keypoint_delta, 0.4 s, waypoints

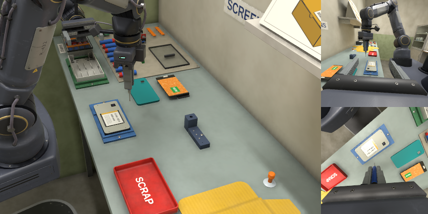R -81 507 833, -1 100 0, 16 0 99, 12. L -237 477 1053, 37 0 -93, -93 0 -37, 94. Base. Camera 640, 1 58 82, 100 -1 0

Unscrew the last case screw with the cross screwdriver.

R597520447495500515511500483 L500500500 B500500500
